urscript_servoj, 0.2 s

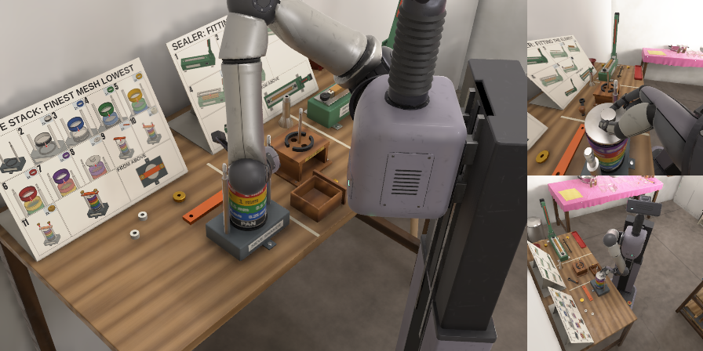R joints 130 -2 36 128 118 83 68, 314 -160 203, 46 -56 -69, -77 -64 0, 11, tips 15 23 104, 14 56 105, 5 38 53, -9 37 47. Torso joints 818. Base. Camera 227 862 1054, 4 -76 -65, -100 -6 1
servoj([2.2693, -0.0335, 0.6322, 2.2420, 2.0666, 1.4440, 1.1827])
rq_move(221)
set_thumb([0.015, 0.023, 0.104])
set_index([0.014, 0.056, 0.105])
set_middle([0.005, 0.038, 0.053])
set_ring([-0.009, 0.037, 0.047])
set_torso([0.818])
set_base([0.000, 0.000, 0.0000])

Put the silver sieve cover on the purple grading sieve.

servoj([2.2399, -0.0477, 0.6176, 2.2345, 2.0484, 1.4279, 1.1905])
rq_move(255)
set_thumb([0.015, 0.025, 0.104])
set_index([0.014, 0.053, 0.105])
set_ring([-0.009, 0.037, 0.046])
set_base([0.000, 0.000, 0.0003])
